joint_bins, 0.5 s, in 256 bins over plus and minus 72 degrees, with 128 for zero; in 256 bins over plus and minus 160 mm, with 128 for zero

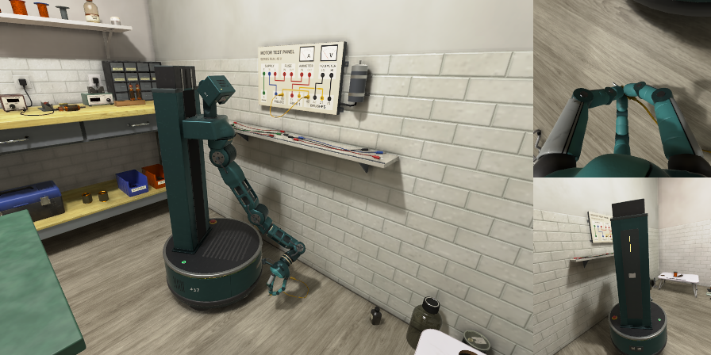R joints 5 25 35 -53 -104 -48, 355 -167 121, -29 -37 -88, 54 70 -47, 3, tips 0 -6 148, 10 6 150, -10 6 150. Torso joints 117. Base. Camera 518 -1186 1133, -17 91 -37, 98 19 1

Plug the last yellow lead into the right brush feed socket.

128 127 131 128 127 126 0 128 128 128 128 128 128 128 128 128 119 128 128 128
